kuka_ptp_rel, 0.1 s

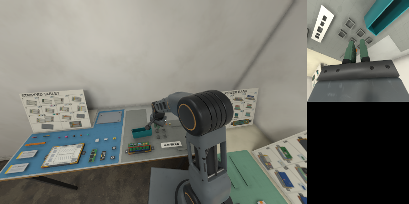R joints -25 23 116 1 42 50, 425 173 922, -1 0 -100, 43 90 0, 14. Torso joints 498. Base. Camera 22 173 1530, 72 6 -69, 8 -100 0

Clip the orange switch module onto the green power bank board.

PTP_REL {A1 2.44, A2 2.76, A3 -2.58, A4 0.37, A5 -0.31, A6 -9.74}
